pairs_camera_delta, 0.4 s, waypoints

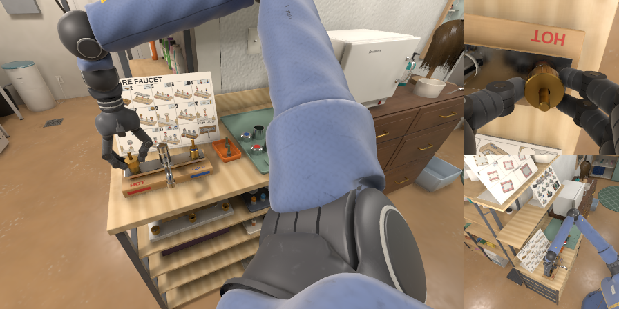R -323 15 663, -1 79 61, -89 27 -36, 31, tips 0 -27 177, 15 27 178, -15 26 178. Base. Head -56 37. Camera 520, 0 -79 -61

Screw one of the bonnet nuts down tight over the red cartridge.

position x=+1 y=+0 z=-1 rotation rx=-0.2 ry=+36.4 rz=+27.9 grip=-14 thumb thumb_x=+0 thumb_y=+15 thumb_z=-5 index index_x=+0 index_y=-14 index_z=-3 middle middle_x=+0 middle_y=-11 middle_z=-3 | base forward=+0 left=+1 turn_left=+0.0
